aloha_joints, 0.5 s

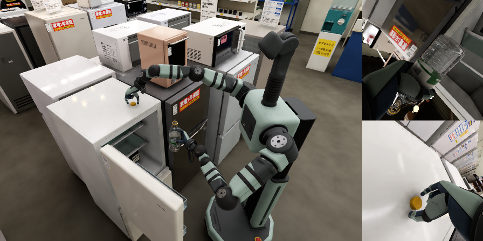R joints 114 17 42 32 50 -28 -50, 719 -320 1166, 0 0 -100, 98 -17 0, 31, tips 13 9 105, 13 70 106, 6 36 59, -9 34 52. L joints 58 26 84 110 -27 23 143, 503 -109 1062, 96 -29 0, 29 96 0, 46, tips 13 -14 104, 18 -77 106, 3 -68 105, -11 -70 102. Torso joints 826. Camera 530 738 1870, -7 -77 -63, -99 10 0
[1.018, 0.461, 1.458, 1.912, -0.463, 0.397, 2.495, 0.57, 0.013, -0.014, 0.104, 0.018, -0.077, 0.106, 0.003, -0.068, 0.105, -0.011, -0.070, 0.102, 1.995, 0.293, 0.732, 0.553, 0.868, -0.487, -0.870, 0.39, 0.013, 0.009, 0.105, 0.013, 0.070, 0.106, 0.006, 0.036, 0.059, -0.009, 0.034, 0.052, 0.826]

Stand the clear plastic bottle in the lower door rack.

[0.839, 0.495, 1.421, 1.964, -0.775, 0.477, 2.223, 0.38, 0.012, -0.028, 0.103, 0.017, -0.073, 0.107, 0.003, -0.060, 0.103, -0.011, -0.068, 0.102, 2.073, 0.277, 0.752, 0.602, 0.905, -0.489, -0.864, 0.41, 0.013, 0.008, 0.105, 0.013, 0.071, 0.106, 0.006, 0.037, 0.062, -0.009, 0.034, 0.056, 0.826]
